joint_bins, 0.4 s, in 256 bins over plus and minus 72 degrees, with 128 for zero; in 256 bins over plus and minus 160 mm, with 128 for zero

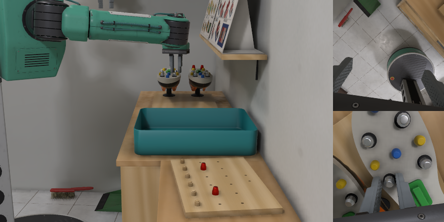R joints 84 20 -83 78 -97 93 -159, 672 -64 162, 1 0 -100, -59 80 -1, 23. L joints 143 53 -125 94 120 -98 34, 552 373 437, 0 0 -100, 0 -100 0, 110. Torso joints 609. Base. Camera -349 -1546 431, 53 81 -24, 84 -55 0

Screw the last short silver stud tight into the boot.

128 128 128 128 128 128 127 0 128 128 128 128 128 128 128 255 128 128 128 128
